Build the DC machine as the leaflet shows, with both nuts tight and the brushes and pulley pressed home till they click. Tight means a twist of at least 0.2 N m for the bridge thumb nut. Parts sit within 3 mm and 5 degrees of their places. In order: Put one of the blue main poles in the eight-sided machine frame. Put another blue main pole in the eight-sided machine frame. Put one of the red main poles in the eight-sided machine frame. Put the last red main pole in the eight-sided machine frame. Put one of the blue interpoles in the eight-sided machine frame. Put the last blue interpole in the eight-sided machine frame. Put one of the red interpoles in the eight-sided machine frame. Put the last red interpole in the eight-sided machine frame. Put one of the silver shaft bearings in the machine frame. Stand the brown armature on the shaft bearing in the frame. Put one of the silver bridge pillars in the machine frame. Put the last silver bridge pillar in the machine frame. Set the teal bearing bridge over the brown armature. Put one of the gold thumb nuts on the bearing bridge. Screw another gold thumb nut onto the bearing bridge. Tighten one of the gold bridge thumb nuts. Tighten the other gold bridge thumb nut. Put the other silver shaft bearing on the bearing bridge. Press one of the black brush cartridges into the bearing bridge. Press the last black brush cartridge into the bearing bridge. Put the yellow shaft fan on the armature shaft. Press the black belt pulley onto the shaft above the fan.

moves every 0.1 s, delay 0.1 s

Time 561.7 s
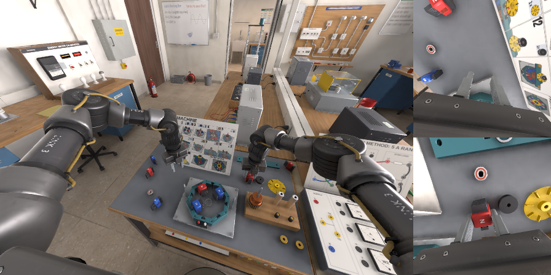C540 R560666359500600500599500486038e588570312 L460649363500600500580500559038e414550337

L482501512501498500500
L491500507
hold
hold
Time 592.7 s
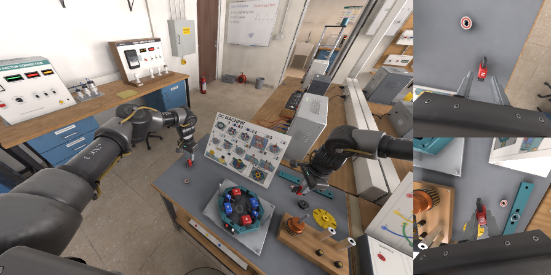C540 R605645330501600501510499599018e634546285 L475656386500600500418500557038e442563340

R446491502499467500500
R447491502499468500500e468488524
R446492502500470500500e465489524
R446492502500472500500e465491522
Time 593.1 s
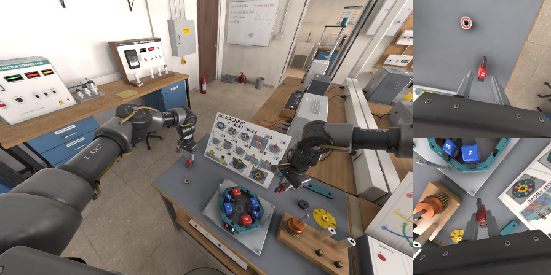C540 R583642331501600500463500593018e622542296 L475656386500600500418500557038e442563340

R446491502500475501500e462492521
R447492501500477501500
R453496502500480500500
R460502501500483500500
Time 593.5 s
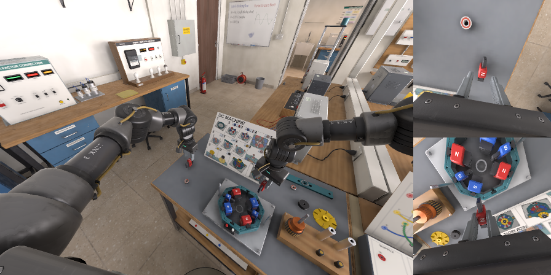C540 R561639332500600501432499573018e607538304 L475656386500600500418500557038e442563340

R474513501500488500500
R485523501500491500500
R495525500
R499520500
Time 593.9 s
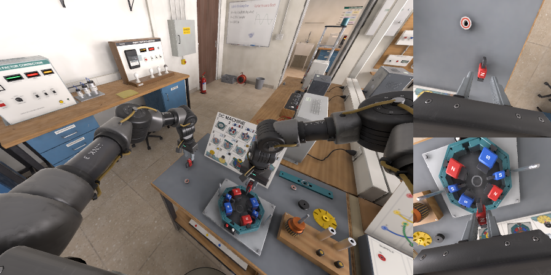C540 R549644332500600500419500559018e596542309 L475656386500600500418500557038e442563340

R500510500
hold
hold
hold
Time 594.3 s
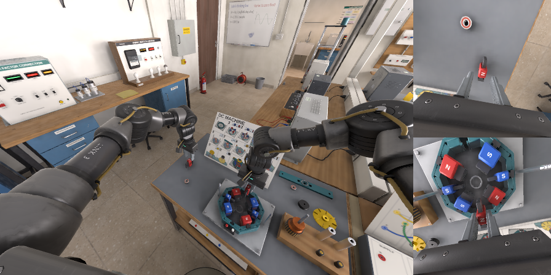C540 R549649332500600500418500558018e595546310 L475656386500600500418500557038e442563340

hold
R501503499
R501506498500499500500
R500507498
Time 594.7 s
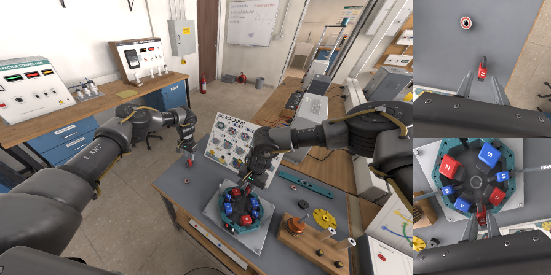C540 R549650332500600500418500558018e595546310 L475656386500600500418500557038e442563340

R500506499
R500505499
R500505500
R500509500
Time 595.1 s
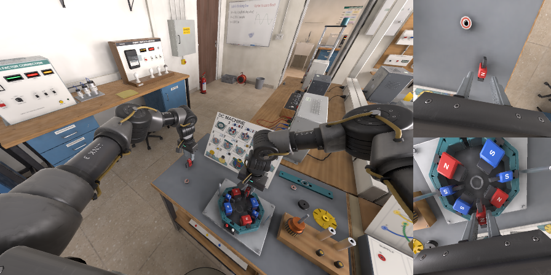C540 R549653332500600500418500557018e595549310 L475656386500600500418500557038e442563340

R500513500
R500516500
R500515500
R500512500
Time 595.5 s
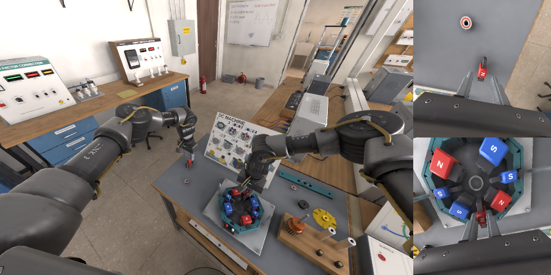C540 R549659332500600500418500557018e594553311 L475656386500600500418500557038e442563340

R500508500
R500503500
hold
hold
R500501500500500500510
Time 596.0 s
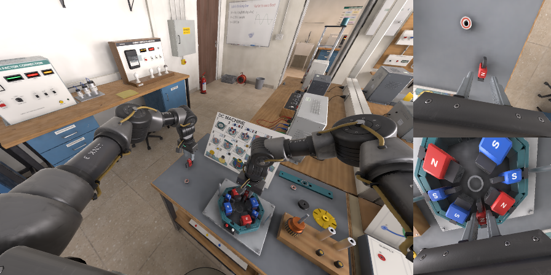C540 R549661332500600500418500557018e594555311 L475656386500600500418500557038e442563340

R500501500500500500506
hold
hold
hold
hold
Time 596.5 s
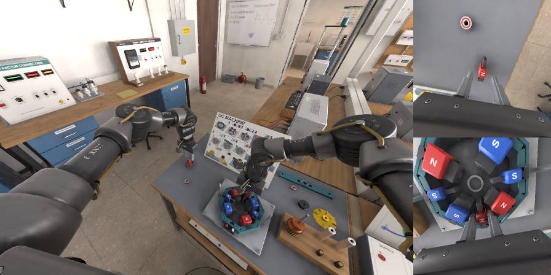C540 R549662332500600500418500557024e594556311 L475656386500600500418500557038e442563340

R500492500 L499505500
R500483500 L499510500500499500500
R502473500500502500500 L499515499
R505470500500504500500 L500516499500499500500
R514472503500510500500 L500516499
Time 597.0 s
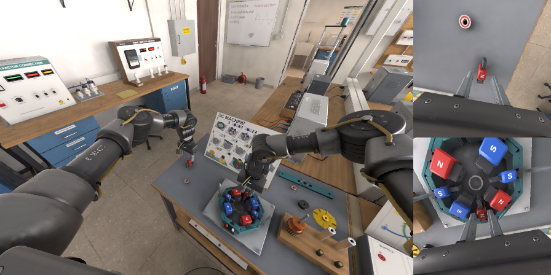C540 R549656332500600501419500558024e595551311 L475660386500600500418500557038e443565340

R525478505500515500518 L500512500500500500463
R538487508499521500500 L500507500
R548494511500526500500
R553498512500530500500 L501500500
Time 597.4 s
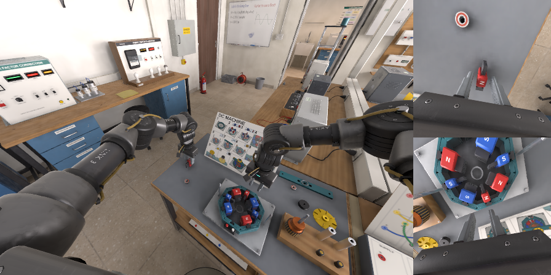C540 R559646334500600501432500573037e603545307 L475665386500600500418500557032e445569339

R554498511500532500500
R554497512500534500500e528499483
R552498512500534500500
R547498511500531500500
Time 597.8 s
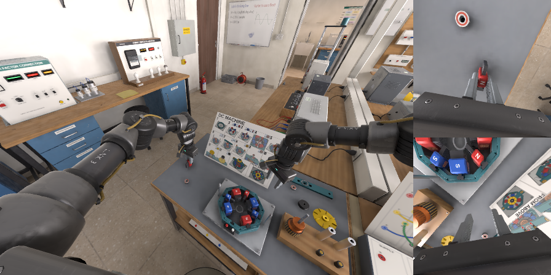C540 R580645339500600500470500596042e616545300 L475665386500600500418500557019e445569339

R541499508500526500500
R531498506500519500500
R522498504500513500500
R511499503500507500500
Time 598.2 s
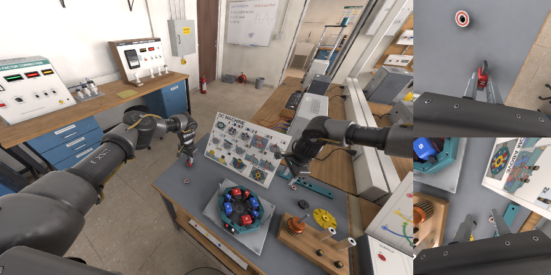C540 R598645342500600500508500600042e624546295 L475665386500600500418500557019e444569339

hold
hold
hold
hold
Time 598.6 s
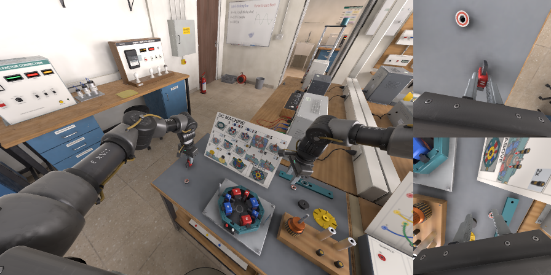C540 R601644343500600500514500599042e624547294 L475665386500600500418500557019e445569339

R506503501500502500500 L500491500500502500500e498490501
R514507503500504500500 L501482498500505500500e494481502
R526513505500508500500 L505471493500512500500
R533518506500510500500 L510466485500518500500
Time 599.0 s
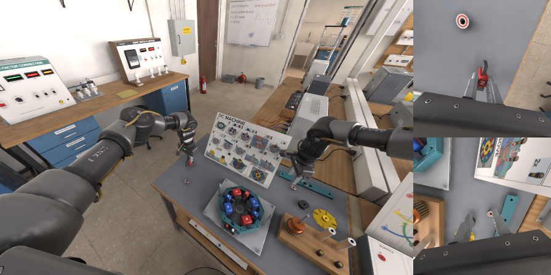C540 R604647344500600500518500598042e625548294 L475661385500600500421500561019e444566339

R534521506501510500500 L516467477500523500500
R528523506501508500500 L520473470500527500500
R517527504500505499500 L522477467499530500500
R506530502500502499500 L523478467499533500500
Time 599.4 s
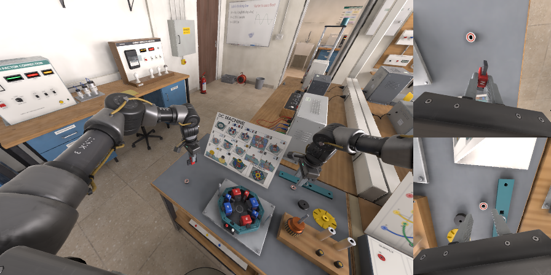C540 R617656347499600500531500595042e626555294 L482649376500600501446499584019e438555340

R501526501 L523479467499535500500
R500520500 L523478466500536500500e508474497
R500510500 L523478466500538500500
L523478466500540500500
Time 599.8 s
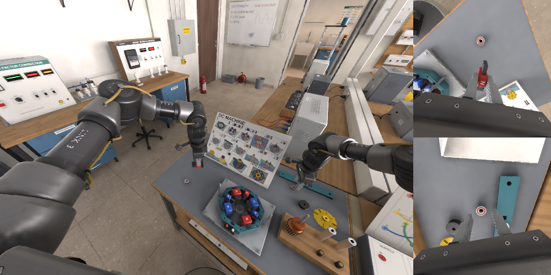C540 R618665347500600499532500595042e624562295 L491639362500600501493499600019e440545339

L523478466499541500500
L523478466499541500500
L523479467500542500500
L524480466500543500500e521475492
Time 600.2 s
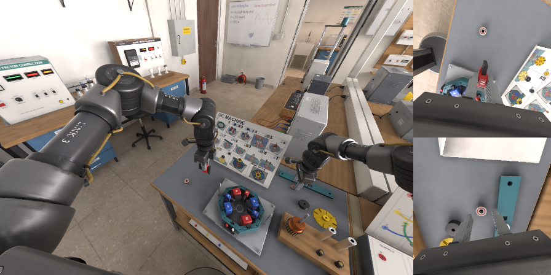C540 R618665347500600500532500595042e624562295 L501631348500600500549500587019e445535338

R500500499 L524484465500542500500e524477491
L524488464500541500500
L524494464500540500500
L525499464500539500500
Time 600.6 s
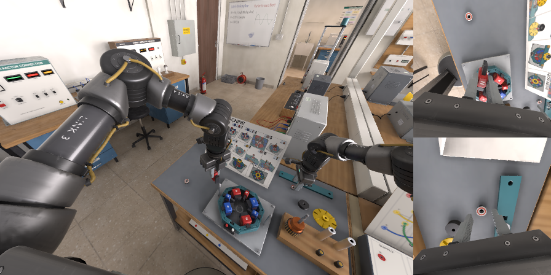C540 R618666347500600500532500595042e623563296 L510625334500600500590500544019e455527335

L525505464499538500500
L525510463499537500500
L524514465500534500500
L523518465500532500500e536507488
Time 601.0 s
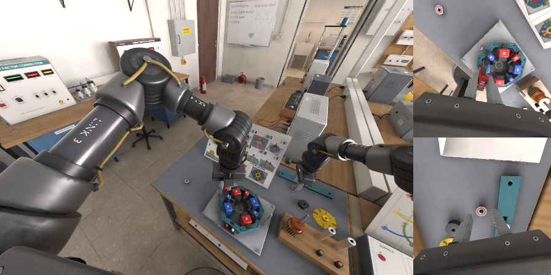C540 R618666347500600500532500595042e623563295 L521628319500600500600500492019e467527331

L521521469500528500500e534510488
L518525472500526500500e532516489
L513529480500522499500e524520493
L507530489500518499500e514527499
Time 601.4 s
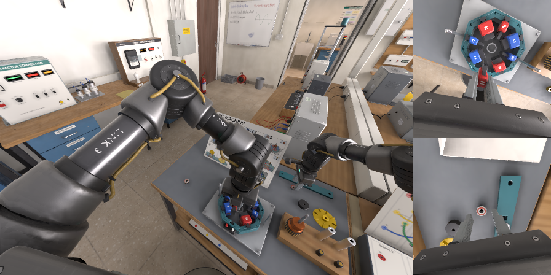C540 R618666347500600500532500595042e623563296 L529638307499600500588500453019e481531326

L503527496500511500500e504531505
L500521499500504500500e503525503
L499511500
hold
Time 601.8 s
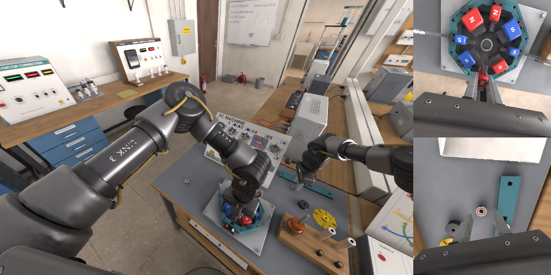C540 R618666347500600500532500595042e624563295 L530649305500600500581500442019e486543326

L500499500
hold
hold
L499503500
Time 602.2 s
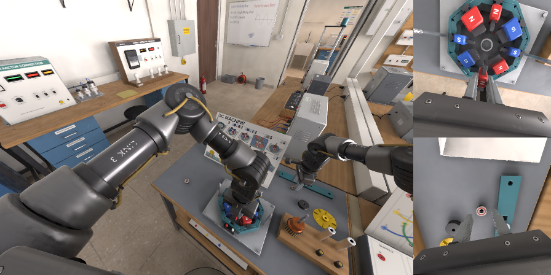C540 R618666347500600500532500595042e623563296 L530649305500600500581500442019e485543327

L499506500
L500507500
L500506500
L500505500
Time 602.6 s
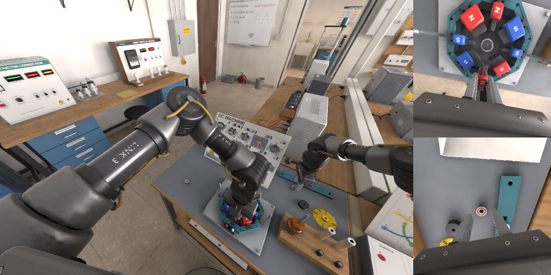C540 R618666347500600500532500595042e623563295 L530651305500600500581500442019e486545327

L500505500e497511503
L500508500e497518503
L500513500e497521503
L500516500e497524503
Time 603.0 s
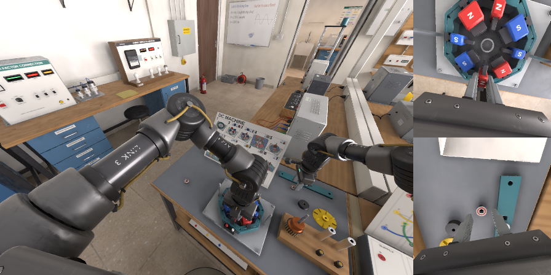C540 R618666347500600500532500595042e623563295 L530654305500600500581500442019e485550328

L500517500e497525502
L500514500e498518501
L500510500
hold
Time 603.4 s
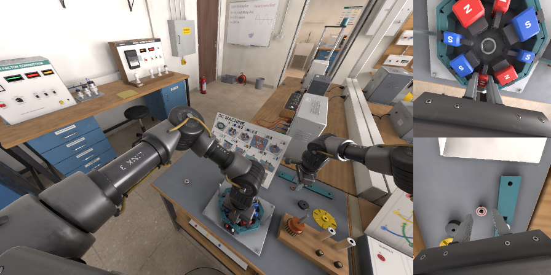C540 R618666347500600500532500595042e623563296 L530661305500600500582500442019e484559328

L500501500
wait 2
L500501500500500500510
L500501500500500500506
hold
